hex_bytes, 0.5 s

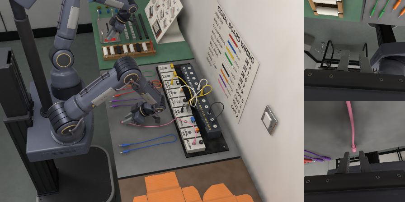R -94 1294 1064, -70 71 12, -16 0 -99, 22. L -211 1111 1516, -55 83 -12, 21 0 -98, 22. Base. Camera 1328, 2 73 68, 100 -3 0

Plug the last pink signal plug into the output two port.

85F8048A1800800800CD9800800800800800800CCA800800800
